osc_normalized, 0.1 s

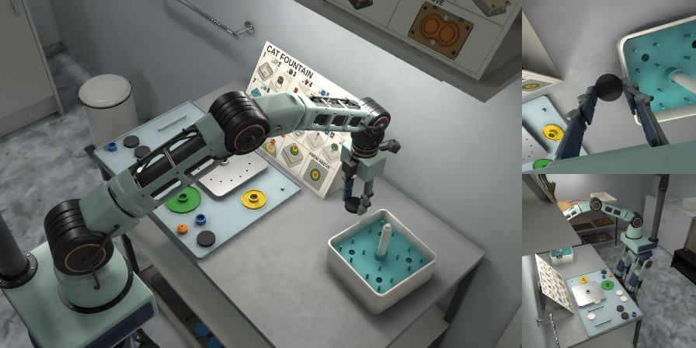R 669 -152 129, 0 0 -100, -13 -99 0, 47. Base. Camera -137 -694 1205, 46 52 -72, 74 -67 -1

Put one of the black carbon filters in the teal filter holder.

[0.023, -0.133, -0.002, 0.000, 0.000, 0.000, 0.45, 0.000, 0.000, 0.000]
